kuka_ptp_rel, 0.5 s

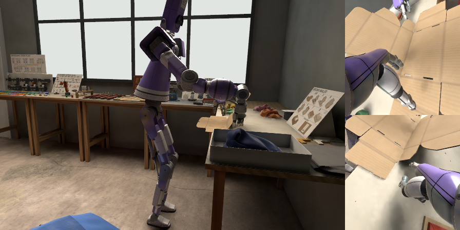R joints 54 28 -33 52 60 -81 -82, 501 -276 835, -3 -31 -95, 8 95 -31, 0, tips 31 78 95, 27 144 97, 5 40 64, -10 38 58. L joints 19 35 -31 110 37 -60 -15, 396 125 853, 8 8 -99, -66 75 0, 92, tips 15 7 125, 23 -100 125, 6 -100 126, -10 -40 66. Torso joints 523. Base. Camera 415 -1579 1165, -21 96 -20, 98 22 2

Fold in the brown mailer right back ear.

R: PTP_REL {A1 -1.65, A2 -0.75, A3 -0.36, A4 1.36, A5 -0.72, A6 1.25, A7 1.38}
L: PTP_REL {A1 9.31, A2 0.21, A3 -7.55, A4 -7.77, A5 16.91, A6 -0.32, A7 -22.28}
L: GRIP(92.1)
